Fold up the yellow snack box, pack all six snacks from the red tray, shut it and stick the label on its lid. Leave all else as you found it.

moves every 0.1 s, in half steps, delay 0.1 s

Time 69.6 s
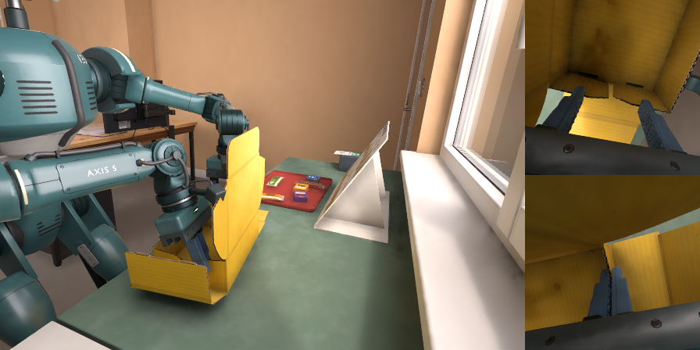C518 R477583365533594492477500403002e410530314 L481578426499600499402499522069e462522498

R500512500501500504540 L504534511504502499496
R500512500501500504540
R502508499503500503540
R503502501503500501536 L505534507504502499506
R502502499
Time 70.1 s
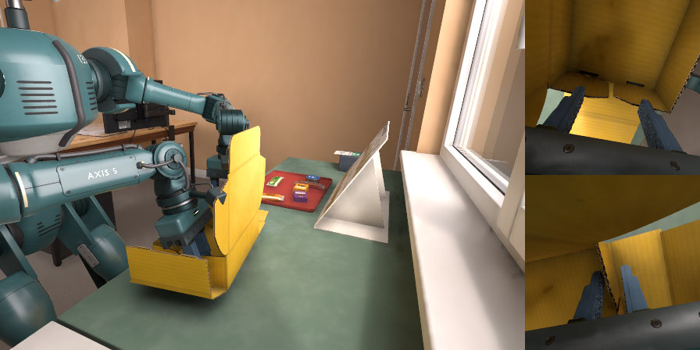C518 R477584365532594493478500403023e410530314 L481578426499600499403499522069e462522499

hold
L503534508502500499500
hold
R503498501
R503490501
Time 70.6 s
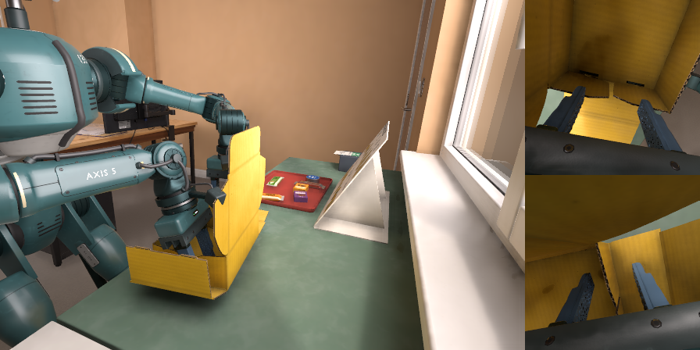C518 R477584365532594493478500403050e409530314 L481578426499600499403499523068e462522499

R500468500
R495442498
R488426485503500501500
R479428465509500501500
R474438441520500501500
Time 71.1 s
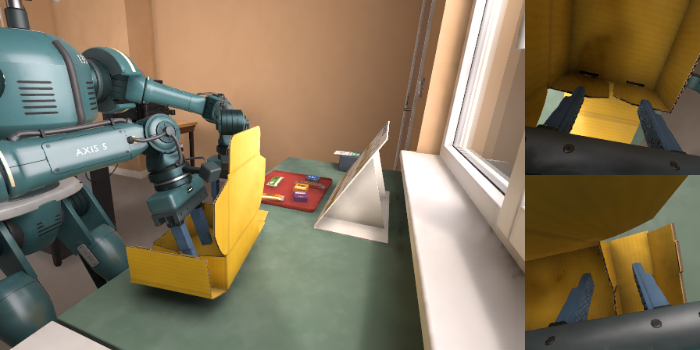C518 R475571363532595494478502403050e409526311 L481578426499600499403499523068e462522499

R468454420526500501500
R469478416532498501500
R473498422537498501500e399486446
R483514438539498501500
R491526452540498498500
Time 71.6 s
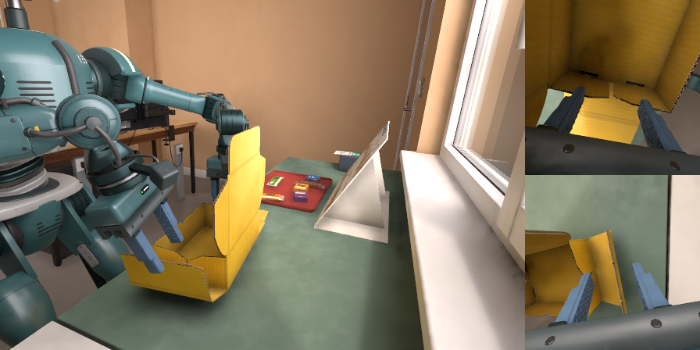C518 R466563344532592520479528406050e388521296 L481578426499600499403499523068e462522499

R494536460540498498500
R494538462540498498500
R501544478539498496500
R506554511538498494500
R512558538536500493500
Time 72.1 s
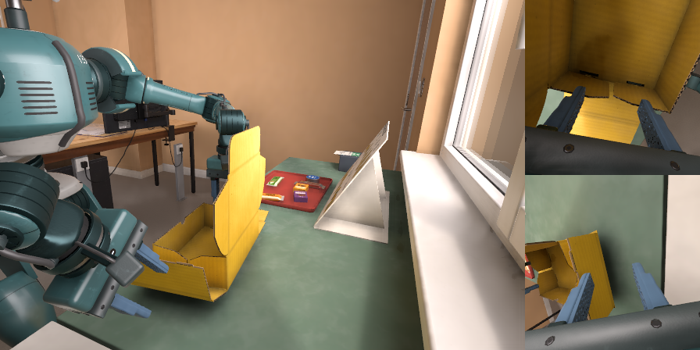C518 R464572336534578552482560422050e373524292 L481578426499600499403499523068e462522499

R516554554534500494500
R515542558526500495500
R515526558519500495500
R514512556512500498500
R512506551506500500500
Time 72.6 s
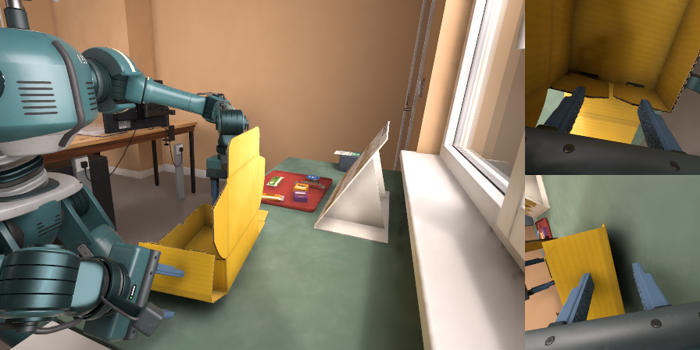C518 R468582349538561569486578439050e374535297 L481578426499600499403499523068e462522498

R511496543
R508486533
R508480527494502500500
R510480526487506499500
R510484526477510496500e516470490
